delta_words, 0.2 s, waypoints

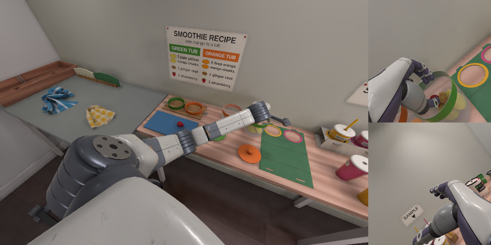R 564 243 -97, 6 2 100, 93 -36 -5, 96, tips 15 -12 123, 21 106 124, 4 106 125, -13 107 122, -28 104 102. L 393 504 538, 20 94 28, -54 34 -77, 38, tips 15 -21 124, 24 -73 125, 6 -73 125, -10 -40 63, -22 -40 57. Base. Head 48 45. Camera 598, 0 71 71, 100 0 0

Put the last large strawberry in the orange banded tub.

L up 12 open 1t500500500i500500500m500499500r500500501l500500501 B500500500
